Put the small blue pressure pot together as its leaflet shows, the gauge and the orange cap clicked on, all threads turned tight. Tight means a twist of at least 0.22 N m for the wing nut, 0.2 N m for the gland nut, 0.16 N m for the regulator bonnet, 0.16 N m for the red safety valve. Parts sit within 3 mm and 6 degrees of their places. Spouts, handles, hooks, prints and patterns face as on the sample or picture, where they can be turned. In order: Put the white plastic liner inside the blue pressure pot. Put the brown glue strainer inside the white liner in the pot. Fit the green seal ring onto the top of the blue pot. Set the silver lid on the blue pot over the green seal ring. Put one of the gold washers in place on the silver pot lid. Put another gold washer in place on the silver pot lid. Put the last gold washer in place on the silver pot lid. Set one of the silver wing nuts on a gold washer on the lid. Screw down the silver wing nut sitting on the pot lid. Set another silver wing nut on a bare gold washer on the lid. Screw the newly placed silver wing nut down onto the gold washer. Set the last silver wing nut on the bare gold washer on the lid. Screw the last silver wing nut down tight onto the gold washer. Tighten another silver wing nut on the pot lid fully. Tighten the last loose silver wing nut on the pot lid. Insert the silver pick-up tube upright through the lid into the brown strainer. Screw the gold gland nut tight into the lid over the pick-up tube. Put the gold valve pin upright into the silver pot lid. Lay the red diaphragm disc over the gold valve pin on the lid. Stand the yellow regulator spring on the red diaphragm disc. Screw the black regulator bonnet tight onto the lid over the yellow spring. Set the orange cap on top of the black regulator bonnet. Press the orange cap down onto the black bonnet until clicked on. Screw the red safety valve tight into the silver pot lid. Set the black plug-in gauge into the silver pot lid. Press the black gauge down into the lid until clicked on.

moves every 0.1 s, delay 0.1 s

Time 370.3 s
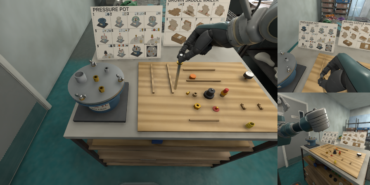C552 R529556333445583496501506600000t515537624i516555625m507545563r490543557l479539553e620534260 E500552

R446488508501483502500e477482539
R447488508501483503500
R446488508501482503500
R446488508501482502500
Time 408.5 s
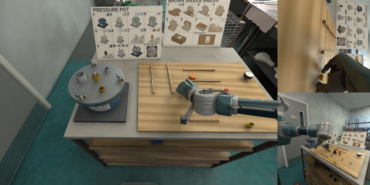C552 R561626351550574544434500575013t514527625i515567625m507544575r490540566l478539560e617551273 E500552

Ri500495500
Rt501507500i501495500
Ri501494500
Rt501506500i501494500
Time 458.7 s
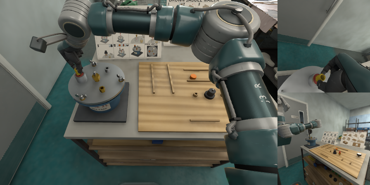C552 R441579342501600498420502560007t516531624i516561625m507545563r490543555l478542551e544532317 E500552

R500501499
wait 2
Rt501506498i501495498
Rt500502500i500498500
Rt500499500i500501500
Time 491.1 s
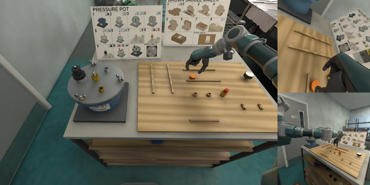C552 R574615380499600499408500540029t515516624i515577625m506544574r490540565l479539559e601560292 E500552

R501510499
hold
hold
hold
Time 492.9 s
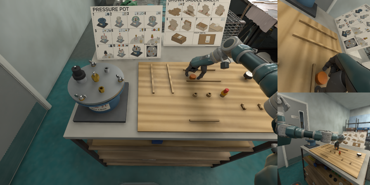C552 R574625381500600499408500539029t515516624i515577625m506544574r490540565l479539559e599564294 E500552

Rt500503500i500497500
Rt500505500i500495500
R499499499t500505500
Rt500504500i500495500
Rt500504500i500495500
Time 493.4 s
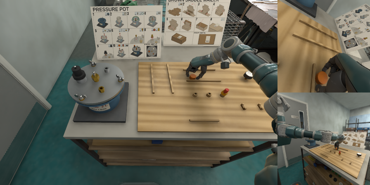C552 R574625381499600498408500539021t515521624i515572625m506544574r490540565l479539559e599564294 E500552

Rt500504500i500495500
Rt500504500i500495500
Rt500502499i500497499
Rt500510498i501490497m500500498r500500498l500500499
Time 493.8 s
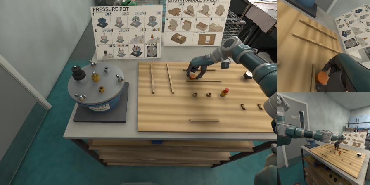C552 R574625381499600498408500539018t515523624i515569626m506544574r490540565l479539559e599564294 E500552

Rt501517496i502483495m500500497r500500497l501500497
Rt502520495i503482495m500500497
Rt502520495i503482495m500500497r500500497
Rm500500497r500500497l500500498
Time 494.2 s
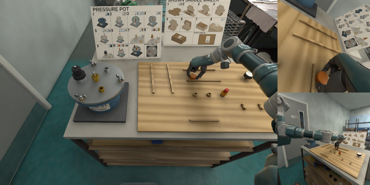C552 R574625381499600498408500539015t515525624i516567625m506544570r490540562l479539556e599564294 E500552

Rm500500497l500500498
Ri502481494m500500497r500500497l500500498
R499497499m500500497l500501498
R499490499m500500497r500501497l500501498
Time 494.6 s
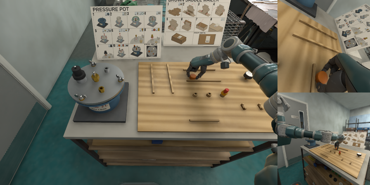C552 R574625381500600498408500539015t515525624i516567625m507544567r491540559l479540554e599564294 E500552

R496483498e502490499
R483478494m500501498l500501498
R468476490m500501498r499501499
R457477487500501500500
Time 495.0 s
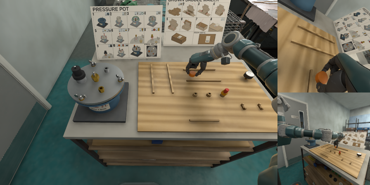C552 R567616379500600499408500539015t515525624i516567625m507545564r490541557l478541552e602560292 E500552

R452479486
R450480485r500501499e501491500
R449479485e499487502
R449479485500501501500
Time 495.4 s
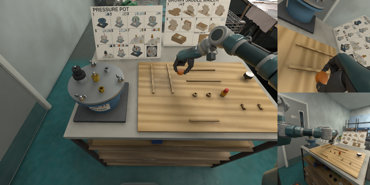C552 R549609374500600499408501540015t515525624i516567625m507545563r490542556l478541551e603557291 E500552

R449480485
R450480485
R450480485e489488512
R449480485500501500500
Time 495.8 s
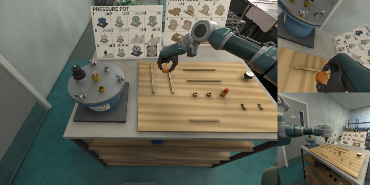C552 R528600367500600499409500541015t515525624i516567625m507545563r490542556l478541551e601552294 E500552

R449479485
R450480485
R450479486e478485516
R450479485500501500500e476483516
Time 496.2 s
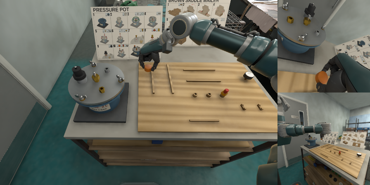C552 R507592361500600499409501541015t515525624i516567625m507545563r490542556l478541551e594547300 E500552

R450479485e473483516
R450479485e470483516
R450480485
R450480485
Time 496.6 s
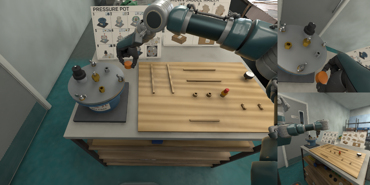C552 R485583355501600499409501542015t515525624i516567625m507545563r490542556l478541551e583538307 E500552

R450480485500501500500
R450480485e462482510
R450479485
R450479485501501501500
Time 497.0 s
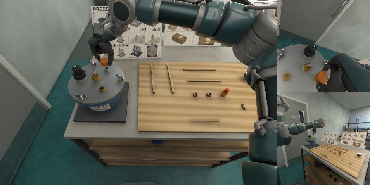C552 R464574349501600498410501543015t515525624i516567625m507545563r490542556l478541551e567531312 E500552

R451481485
R455485486500501500500e460487502
R462492488e465490500
R478502493t503519495i502482495r500501500
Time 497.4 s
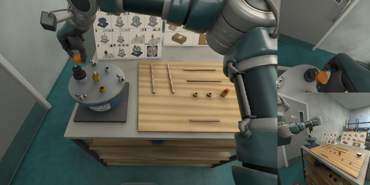C552 R443567342501600499411501545015t515525624i516567625m507545563r490542556l478541551e546523314 E500552

R493510497
R500508499
hold
R500500499
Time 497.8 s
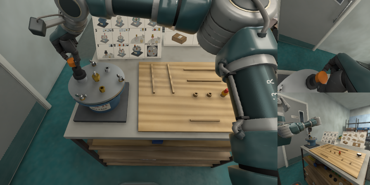C552 R441569342501600499411501545015t516525624i515567625m507545563r490543556l478541551e544524314 E500552

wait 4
R500500499
hold
Rt500519494
hold
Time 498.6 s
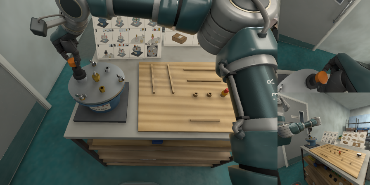C552 R441570342500600499411501545015t516526624i515567625m507545563r490543556l478541551e545524315 E500552

hold
R500503499
R500506498
R500507498
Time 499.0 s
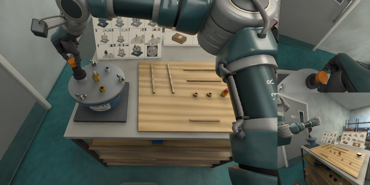C552 R441571342500600499411501545015t515526624i515567625m507545563r490543556l478541551e545525315 E500552

R499506499
R499505499
R500505499
R500503499
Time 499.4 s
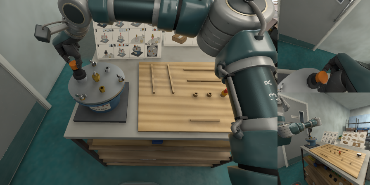C552 R441573342500600499411501545015t515526624i515567625m507545563r490543556l478541551e545526315 E500552

hold
Rt501517496i503480494
hold
Rt501513497i503485496
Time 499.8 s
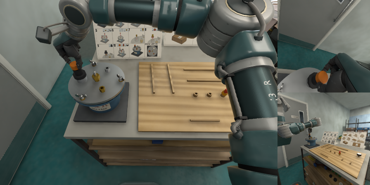C552 R441574342500600499411501545015t515526624i515567625m507545563r490543556l478541551e545526315 E500552

Rt500505499i501495499
Rt500500499i500501500
Rt500499500i499501500
Rt500499500i499501500
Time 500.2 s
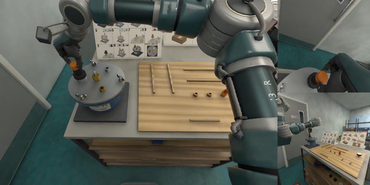C552 R441574342500600499411501545017t515525624i515569626m507545563r490543556l478541551e545526315 E500552

Rt500498500i500502500
Rt500495500i500506500m500500502r500499501l500499501
Rt500492500i500508499m500499506r500500503l500499504
Rt500494501i500506500r500499504l500499503
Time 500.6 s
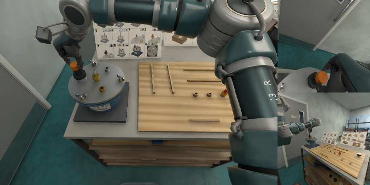C552 R441574342500600499411501545023t515521624i515574626m507545564r490543557l478541552e545526315 E500552

Rt500497500i500502500m500500506r500497505l501499506
Rt500499500m500500506r500498506
Rl501499504
Rl500500502
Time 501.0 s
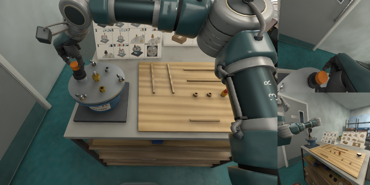C552 R441574342500600499411501545029t515517624i515577625m507544573r490540564l479539558e545526315 E500552

Rr500500502l500500501
hold
R499499498
R499492498
R501486498
R508486494
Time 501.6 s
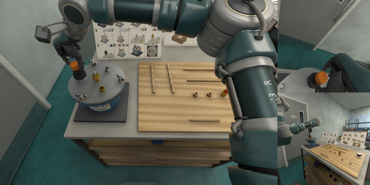C552 R441571342500600499411501545029t515516624i515577625m507544574r490540566l479539559e545525315 E500552

R515491491
R516497491
R511502493e511497498
R504503496500500499500
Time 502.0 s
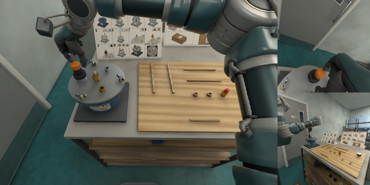C552 R446568339500600499411501545029t515516624i515577625m507544574r490540566l479539559e550524314 E500552

hold
R499500499
hold
R499501499
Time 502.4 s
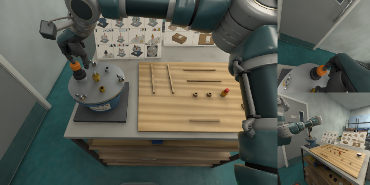C552 R448569339501600499411501545029t515516624i515577625m507544574r490540566l479539559e552523314 E500552

R499505499
R499509499
R500513499i501501500
R500516499
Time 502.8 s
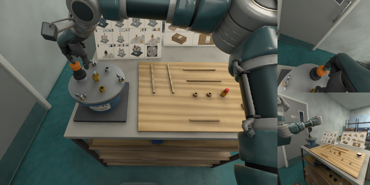C552 R447570339500600500411500545028t515516624i515576625m507544574r490540566l479539559e552524314 E500552

hold
R500515499
hold
hold
R500508498i500502502
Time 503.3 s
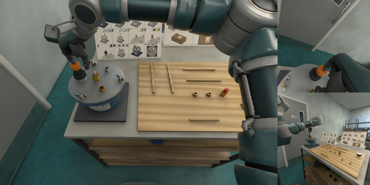C552 R447570340498600501411498545028t515516624i515576624m507544574r490540566l479539559e552525315 E500552

R500501499i500503502
R499497499
R499494498
R499494497500500499500
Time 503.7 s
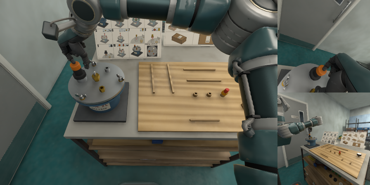C552 R448569339500600499411500545029t515516624i516577626m507544574r490540566l479539559e552524314 E500552

Ri500499499
hold
hold
R500491500t500503500i499497500
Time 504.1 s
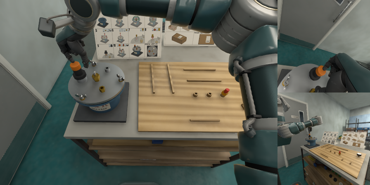C552 R448568339501600499411501545029t515516624i515578625m507544574r490540566l479539559e552523314 E500552

R503484500500501500500t500505500i499495500
R518488500500506500500i500495500e516492495
R535499500500510500500t501512498i502488498m500500499r500500499l500500499e532492491
R547507501500514500500t500501500i500499500m500500501r499500500l501500500
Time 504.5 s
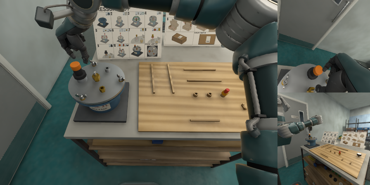C552 R454564339501600499413501550022t515521624i515573625m507544574r490540566l479539559e559520311 E500552

R552513502500515500500t501509498i501490498m500500499r500500499l500500499
R553516502500516500500t499495501i499505501m500500501r500500501l500500501
R553516502500516499500t500496501e543504483
R552515502500516499500e540503481
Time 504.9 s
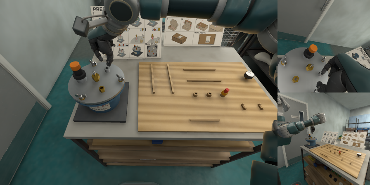C552 R473568341500600499425500566012t516527623i516566624m507544573r490540565l479539559e573521307 E500552

R551515502500516499500e539506479
R552516502500515499500t500499500e538510478
R552516502500515500500e536511476
R552516502500516500500
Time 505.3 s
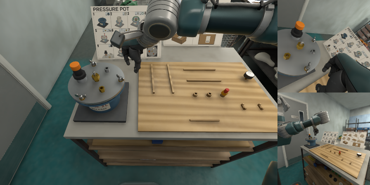C552 R496575342500600500443500582021t515522624i515572625m507544574r490540566l478539560e591523297 E500552

R552516502500516499500
R552515503500516499500
R552515503500516499500e528513471
R553515502500516499500e525512470
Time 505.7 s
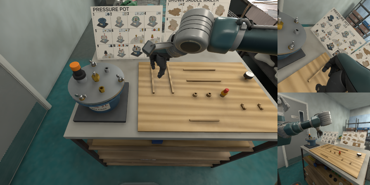C552 R522583344500600500467500594021t515521624i515572625m507544574r490540566l478539560e608531283 E500552

R552515502500516500500
R552516502500516500500
R553516502500516499500
R552515502500515499500
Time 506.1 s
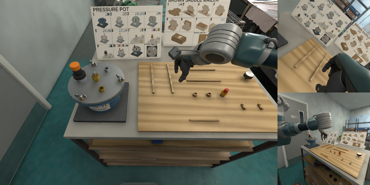C552 R546590346500600500491500600022t515521624i515572625m507544574r490540566l478539560e617538270 E500552

R552515503500515499500
R552515503500516499500e510510476
R553515502500516500500e508509477
R552514502500516500500e507510479
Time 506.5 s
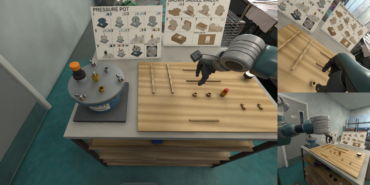C552 R566596348500600500512500599022t515521624i515572625m507544574r490540566l478539560e621542262 E500552

R553515502500516499500e506508481
R552515502500516499500
R551515503501516499500
R545516502501514500500
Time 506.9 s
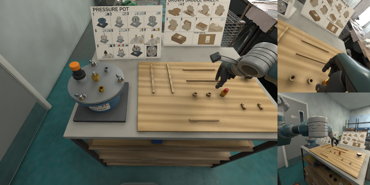C552 R592603349500600499538501593022t515521624i515572625m507544574r490540566l478539560e624546252 E500552

R537516501500511500500
R521516500500507499500
R507514500
R499508499
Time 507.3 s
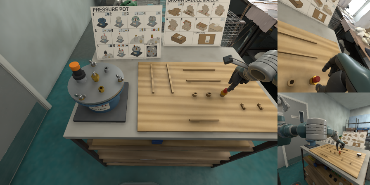C552 R605610350500600500550500586022t515521624i515572625m507544574r490540566l478539560e624548251 E500552

hold
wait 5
R498499499
hold
hold
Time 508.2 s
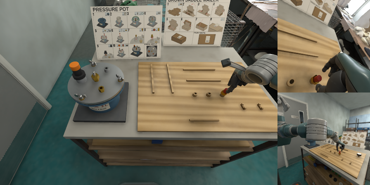C552 R606612350500600500550500586022t515521624i515572625m507544574r490540566l478539560e624548251 E500552

hold
R499504499
R499510499
R499515499
R499516500
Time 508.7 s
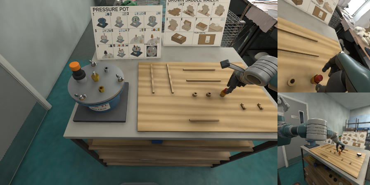C552 R606614350500600500550500586022t515521624i515572625m507544574r490540566l478539560e624548252 E500552

R499514499
R499510499
hold
hold
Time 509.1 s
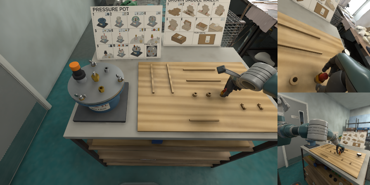C552 R605621350500600500550500586022t515521624i515572625m507544574r490540566l478539560e623549253 E500552

hold
R499499499
Rt500503500i500497500
Rt500505500i500495500
Ri500495500
Rt500504500i500495500
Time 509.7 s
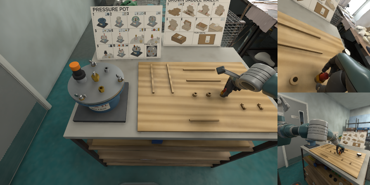C552 R605621350500600500550500586017t515525624i515569626m507544574r490540566l478539560e623549253 E500552

Rt500504500i500495500
Rt500504500i500495500
Rt500504500i501494500
Rt500504499i501494499r500500499
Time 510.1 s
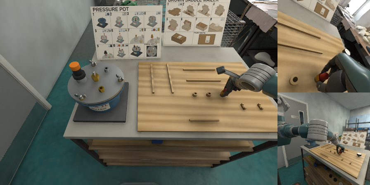C552 R605621350500600500550500586011t515528625i515565626m507544574r490540566l478539560e623549253 E500552

Rt501513496i502487495m500500497r500500497l501500498
Rt502521493i503480492
Rt502523492i503479492m500500497r500500497l501500497
Rt502523492i504479492m500500497r500500497
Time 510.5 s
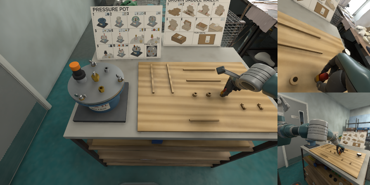C552 R605621350500600500550500586009t515529624i515563625m507544572r490540564l479539558e623549253 E500552

Rm500500497r500500497l501500497
Rm500500497r500500497
Ri502478492m500500497r500500497l500500498
R499498499m500500497l500500498
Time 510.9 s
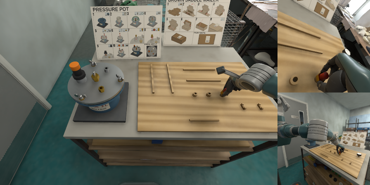C552 R605621350500600500550500586008t515530624i518563625m507544568r490540560l479539555e623549253 E500552

R499491499t504522493m500500497r500501497l500500498
R496483499500499501500
R486479497500494500500i501478491m500500497l500501498
R474479495500489500500
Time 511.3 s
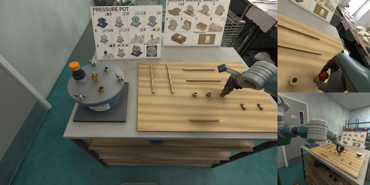C552 R604617350500600500549500587008t515530624i517563626m507544565r491541557l479540553e624549252 E500552

R464482494500485500500m500501498r499501499
R459486494500483500500
R457488494501482500500r499502499l500501499e499496501
R456489493501481500500e499494503
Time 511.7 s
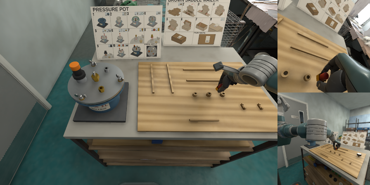C552 R591610348500600500531500595009t516530624i515563625m507545563r490541557l479540552e624548251 E500552

R456488493500481500500
R457488493500482500500
R458488493500482501500
R457488492500482501500
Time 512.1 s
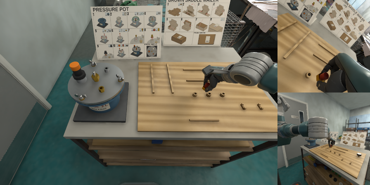C552 R573606345500600501504499600009t516529624i515563625m507545562r490543556l478541551e623546254 E500552

R457488493500482500500
R457488493500482500500
R457488493500481500500e493489517
R457488493500481500500
